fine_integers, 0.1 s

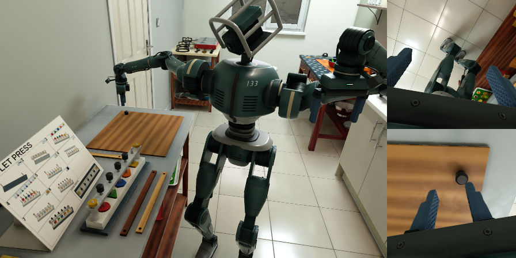R -85 -764 97, 0 0 -100, -85 -52 0, 40. L 336 351 424, 0 0 -100, 50 -86 0, 110. Base. Camera 1129 290 740, -80 -38 -47, -44 90 3
-8475,-76400,9704,-27370,15350,-6,4033,33560,35059,42405,30308,8192,-71,11000,0,0,0

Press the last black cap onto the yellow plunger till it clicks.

-10356,-76962,7587,-26953,16257,-6,4033,33560,35071,42418,30317,8194,-67,11000,17,10,0
